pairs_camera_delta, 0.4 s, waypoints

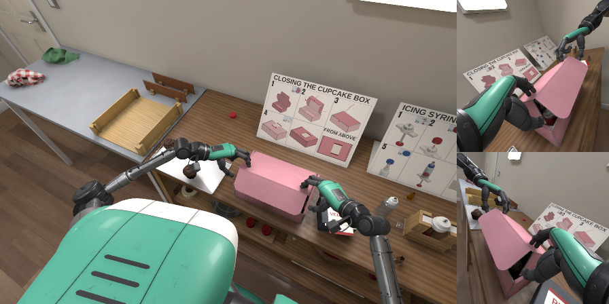R 264 147 817, -34 30 89, -20 -95 25, 57, tips 15 11 124, 24 83 125, 7 83 126, -9 40 66, -21 39 59. L 40 61 903, 53 64 56, -82 56 13, 57, tips 15 -11 124, 24 -83 125, 6 -83 125, -10 -40 66, -21 -39 59. Base. Camera 913, -7 -61 -79

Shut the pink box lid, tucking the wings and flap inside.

R: position x=-5 y=+0 z=-9 rotation rx=-12.6 ry=-1.8 rz=+10.0 grip=+9 thumb thumb_x=+0 thumb_y=-5 thumb_z=+0 index index_x=+0 index_y=+4 index_z=+0 middle middle_x=+0 middle_y=+5 middle_z=+0 ring ring_x=+0 ring_y=+0 ring_z=+0 little little_x=+0 little_y=+0 little_z=+0 | L: position x=-3 y=+0 z=-10 rotation rx=-13.9 ry=-8.9 rz=-0.3 grip=+9 thumb thumb_x=+0 thumb_y=+5 thumb_z=+0 index index_x=+0 index_y=-5 index_z=+0 middle middle_x=+0 middle_y=-5 middle_z=+0 ring ring_x=+0 ring_y=+0 ring_z=+0 little little_x=+1 little_y=+0 little_z=-1 | base forward=+0 left=+0 turn_left=+0.0
